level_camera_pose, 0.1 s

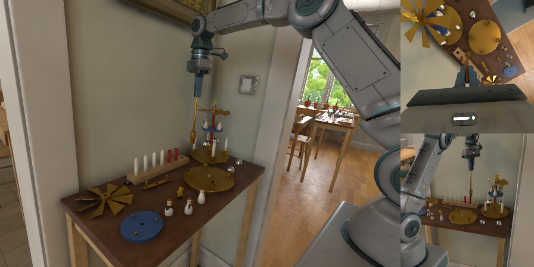R -5 62 757, 0 100 1, 30 1 -96, 7. Base. Camera 369, 3 27 96, 100 -9 0
R499516439500600501530501404007 B500500500

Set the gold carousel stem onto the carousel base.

R505511431500600500560500420000
